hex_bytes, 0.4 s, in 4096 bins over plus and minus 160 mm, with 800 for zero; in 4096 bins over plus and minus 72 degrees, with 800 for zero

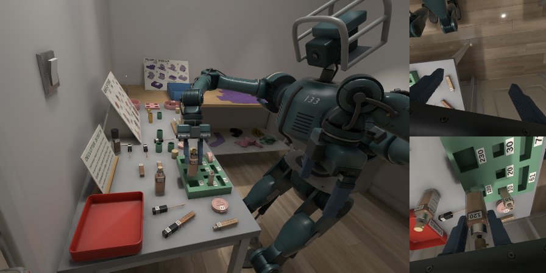R 2 382 604, 11 91 -41, 97 -1 24, 34. L 268 268 349, 0 100 0, -5 0 -100, 110. Base. Camera 1305, 5 43 90, 99 -11 0

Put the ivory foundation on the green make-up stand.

7DF8328F27F18047C4C1A800800800800800800000800800800
